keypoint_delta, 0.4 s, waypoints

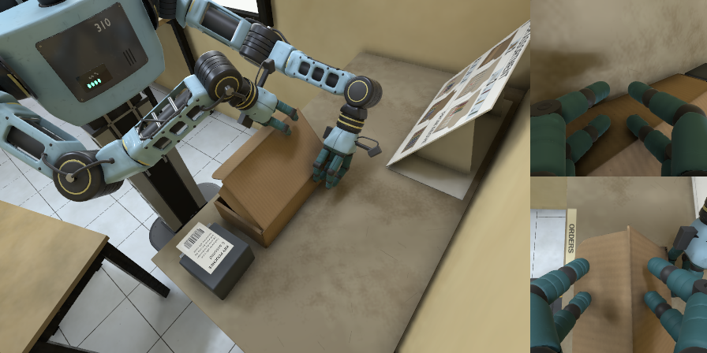R -40 464 538, 39 84 38, 76 -7 -64, 52, tips 18 -34 131, 19 34 131, -19 34 131, -19 -36 131. L 61 600 451, -42 79 -45, -50 -62 -60, 15, tips 19 16 131, 19 -16 131, -19 -16 131, -19 16 131. Base. Camera 659, -12 78 62, 99 16 0

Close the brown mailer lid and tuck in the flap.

R475525521527508478530479475t500500500i500500500m500500500r500502501 L500499499498498498502504504t500500500i500499500m500500500r500500499 B500500500
